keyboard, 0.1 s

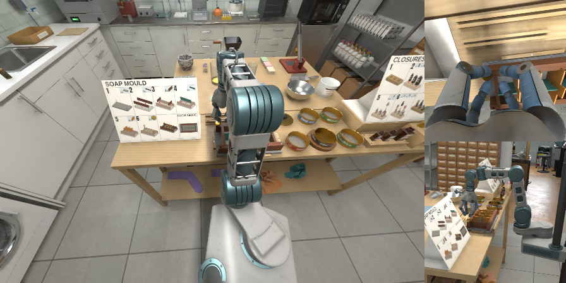R 54 490 520, 1 100 4, 67 3 -74, 30, tips 0 -24 157, 25 0 157, 0 25 157, -25 0 157. Base. Camera 605, 0 80 60, 100 0 0

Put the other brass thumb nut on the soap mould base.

> d18 w6 i2 q6 l1 z2
